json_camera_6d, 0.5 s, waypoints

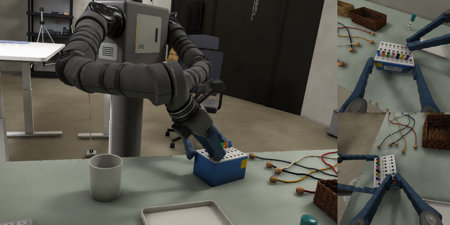R 120 101 719, 52 65 56, 53 27 -80, 8. L 117 107 815, 39 77 -50, -85 8 -53, 119. Camera 372, 8 -96 -27
{"right": {"position": [0.120, 0.101, 0.719], "rotation": [0.670, -0.714, 0.205, 0.531, 0.268, -0.804], "gripper": 0.008}, "left": {"position": [0.117, 0.107, 0.815], "rotation": [0.366, -0.632, -0.683, -0.845, 0.081, -0.529], "gripper": 0.119}}

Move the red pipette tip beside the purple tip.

{"right": {"position": [0.122, 0.081, 0.713], "rotation": [0.670, -0.714, 0.205, 0.531, 0.267, -0.804], "gripper": 0.005}, "left": {"position": [0.117, 0.107, 0.815], "rotation": [0.367, -0.632, -0.682, -0.845, 0.080, -0.529], "gripper": 0.108}}
